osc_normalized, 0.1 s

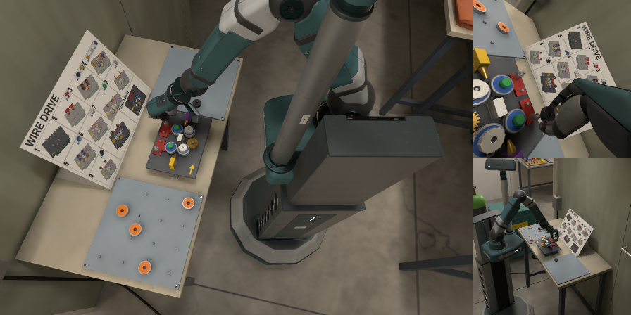R 145 519 978, 25 4 -97, -16 99 0, 17, tips 15 25 124, 15 68 125, 7 45 63. Base. Camera -368 330 1827, 39 -5 -92, -2 -100 5

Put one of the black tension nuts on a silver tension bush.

[-0.003, 0.002, -0.011, 0.008, -0.017, 0.016, 0.97, 0.000, 0.000, 0.000, 0.000, 0.000, 0.000, 0.000, 0.000, 0.000, 0.000, 0.000, 0.000]
